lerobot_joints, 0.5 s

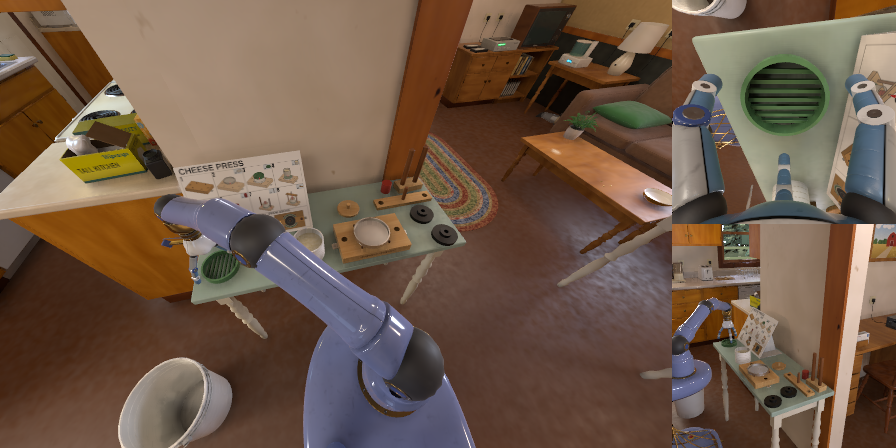R joints -49 61 3 51 -4 69 83, 464 480 58, 1 0 -100, 86 -52 1, 142, tips 0 -81 147, 70 40 147, -70 41 147. Torso joints 457. Base. Camera 16 139 717, 63 -10 -77, -16 -99 0
{"j1.pos": -48.7, "j2.pos": 60.6, "j3.pos": 3.4, "j4.pos": 50.6, "j5.pos": -3.7, "j6.pos": 68.8, "j7.pos": 82.9, "grip.pos": 100, "thumb_x.pos": 0.0, "thumb_y.pos": -80.8, "thumb_z.pos": 147.0, "index_x.pos": 69.5, "index_y.pos": 40.2, "index_z.pos": 147.1, "middle_x.pos": -69.8, "middle_y.pos": 40.7, "middle_z.pos": 146.8, "t1.pos": 457.3, "forward.pos": 0.0, "left.pos": 0.0, "turn_left.pos": 0.0}

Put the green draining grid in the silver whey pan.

{"j1.pos": -48.6, "j2.pos": 62.8, "j3.pos": 3.3, "j4.pos": 50.6, "j5.pos": -3.7, "j6.pos": 66.4, "j7.pos": 82.7, "grip.pos": 94, "thumb_x.pos": 0.0, "thumb_y.pos": -78.1, "thumb_z.pos": 147.1, "index_x.pos": 67.3, "index_y.pos": 39.3, "index_z.pos": 147.3, "middle_x.pos": -66.8, "middle_y.pos": 39.2, "middle_z.pos": 147.1, "t1.pos": 457.3, "forward.pos": 0.0, "left.pos": 0.0, "turn_left.pos": 0.0}
